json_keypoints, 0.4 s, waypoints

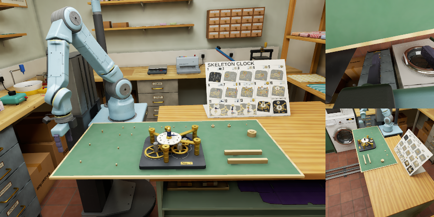R -89 -344 35, 1 1 -100, 0 -100 -1, 72. Base. Camera 364 -1121 482, -6 92 -38, 100 4 -5
{"arm": {"points": [-90.1, -344.8, 154.7, -89.5, -298.0, 35.0, -89.4, -390.0, 34.4]}, "base": [0.0, 0.0, 0.000]}

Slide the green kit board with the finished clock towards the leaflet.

{"arm": {"points": [-62.8, -346.1, 135.2, -61.8, -299.2, 15.6, -62.4, -391.2, 14.9]}, "base": [0.0, 0.0, -0.001]}
